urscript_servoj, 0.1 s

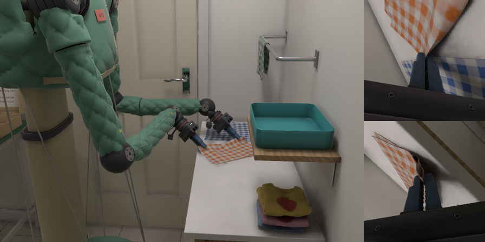R joints 17 7 -76 95 -33 -99 26, 518 153 804, 71 -30 -63, -39 57 -72, 5. L joints -9 17 -5 104 30 -44 49, 677 263 807, 72 -30 -63, -39 57 -72, 2. Torso joints 915. Base. Camera 585 -1347 1477, -10 93 -34, 99 10 -2
servoj([0.2947, 0.1183, -1.3281, 1.6648, -0.5742, -1.7222, 0.4518]) # right
rq_move(243) # right
servoj([-0.1528, 0.2887, -0.0950, 1.8229, 0.5261, -0.7716, 0.8469]) # left
rq_move(251) # left
set_torso([0.915])
set_base([0.000, 0.000, 0.0000])

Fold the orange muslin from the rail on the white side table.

servoj([0.2962, 0.1179, -1.3311, 1.6629, -0.5807, -1.7246, 0.4524]) # right
rq_move(231) # right
servoj([-0.1535, 0.2895, -0.0945, 1.8240, 0.5276, -0.7729, 0.8475]) # left
rq_move(216) # left
